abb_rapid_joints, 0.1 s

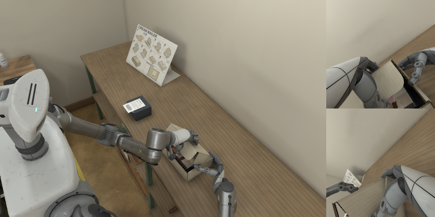R joints 37 48 -51 89 140 -24 19, 636 -92 87, -19 98 -3, 93 17 -31, 104, tips 10 -5 132, 25 116 131, 7 122 129, -11 126 123. L joints 36 11 -54 112 -12 -97 62, 595 -24 141, 27 0 -96, -96 1 -27, 76, tips 11 -3 133, 25 -95 135, 7 -95 135, -11 -93 131. Torso joints 811. Base. Camera 130 -509 1056, 40 59 -70, 83 -56 -1
T_ROB_R: MoveAbsJ [36.7,48.4,-51.3,89.0,139.7,-24.4,18.7], vmax, fine, tool0;
T_ROB_R: g_MoveTo 103.7;
T_ROB_R: Set_thumb [9.6,-5.1,132.4];
T_ROB_R: Set_index [25.0,115.9,131.4];
T_ROB_R: Set_middle [6.5,121.8,128.7];
T_ROB_R: Set_ring [-11.5,126.4,122.7];
T_ROB_L: MoveAbsJ [35.6,10.8,-54.4,111.9,-12.3,-97.4,62.1], vmax, fine, tool0;
T_ROB_L: g_MoveTo 75.5;
T_ROB_L: Set_thumb [10.9,-3.2,133.4];
T_ROB_L: Set_index [25.0,-95.0,135.2];
T_ROB_L: Set_middle [6.8,-94.9,135.0];
T_ROB_L: Set_ring [-11.4,-93.4,131.4];
Set_torso [810.5];
Set_base [0.0,0.0,0.0];

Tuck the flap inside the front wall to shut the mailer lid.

T_ROB_R: MoveAbsJ [36.2,46.1,-47.5,83.5,140.8,-34.3,16.3], vmax, fine, tool0;
T_ROB_R: Set_thumb [7.6,-11.1,129.4];
T_ROB_R: Set_index [23.9,116.4,131.2];
T_ROB_R: Set_middle [6.5,121.6,129.3];
T_ROB_R: Set_ring [-10.5,126.4,122.7];
T_ROB_L: MoveAbsJ [34.8,11.1,-54.8,110.5,-12.0,-95.6,62.8], vmax, fine, tool0;
T_ROB_L: g_MoveTo 34.8;
T_ROB_L: Set_thumb [13.9,-37.2,130.4];
T_ROB_L: Set_index [24.0,-77.0,134.2];
T_ROB_L: Set_middle [6.8,-84.9,134.0];
T_ROB_L: Set_ring [-11.4,-90.4,131.4];
Set_base [-0.2,-0.1,0.0];
